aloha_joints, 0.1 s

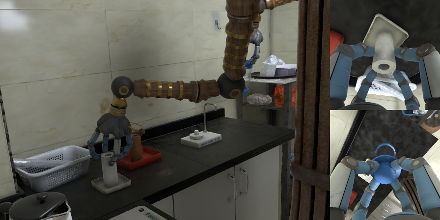R joints 67 96 -103 131 68 -71 -107, 598 -311 411, 30 -4 -95, -95 8 -30, 44, tips 0 -32 178, 32 0 178, 0 32 177, -31 0 177. L joints -43 33 107 111 -21 -84 -80, 502 547 125, 25 19 -95, -96 17 -22, 68, tips 0 43 179, 45 0 179, 0 -44 178, -45 0 178. Torso joints 562. Camera -609 978 551, 83 -52 -22, -54 -84 -6
[-0.753, 0.577, 1.862, 1.938, -0.369, -1.466, -1.396, 0.35, 0.000, 0.043, 0.179, 0.045, 0.000, 0.179, 0.000, -0.044, 0.178, -0.045, 0.000, 0.178, 1.171, 1.681, -1.804, 2.278, 1.190, -1.234, -1.863, 0.22, 0.000, -0.032, 0.178, 0.032, 0.000, 0.178, 0.000, 0.032, 0.177, -0.031, 0.000, 0.177, 0.562]

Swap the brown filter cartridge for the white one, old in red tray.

[-0.767, 0.569, 1.888, 1.899, -0.353, -1.418, -1.391, 0.27, 0.000, 0.038, 0.179, 0.034, 0.000, 0.179, 0.000, -0.034, 0.178, -0.034, 0.000, 0.178, 1.172, 1.682, -1.803, 2.280, 1.189, -1.234, -1.862, 0.15, 0.000, -0.013, 0.169, 0.000, 0.002, 0.160, 0.002, 0.001, 0.160, -0.001, 0.000, 0.161, 0.562]
